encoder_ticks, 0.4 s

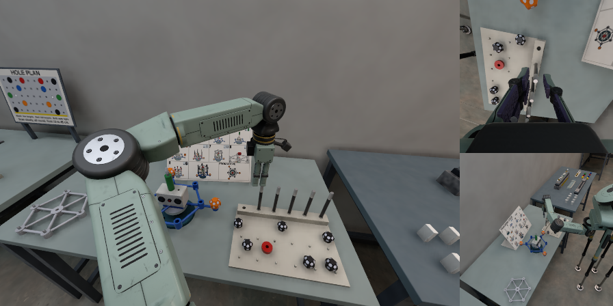R joints -27 113 80 102 66 95 25, 643 -224 191, 0 1 -100, 97 -22 0, 26. Torso joints 620. Base. Camera 242 -22 581, 81 -21 -55, -25 -97 0
1743,3334,2962,3207,2795,3123,2334,26,620,0,0,2048

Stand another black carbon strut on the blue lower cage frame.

1765,3330,2970,3205,2798,3113,2322,26,620,0,0,2048
